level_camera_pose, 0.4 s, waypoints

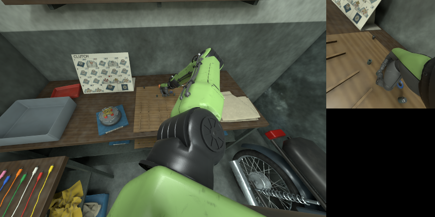R 0 637 638, -12 99 -8, -52 1 85, 2, tips 17 34 106, 18 57 108, 7 44 68, -10 40 60. Base. Head -66 52. Camera 658, 0 79 61, 100 0 0
R500659409488599492448501585002t500500500i500500500m500500500r500500500 B500500500 E500500

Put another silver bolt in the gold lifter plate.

R500654409488599492448501585000t501503498i501495497m500500496r500501498
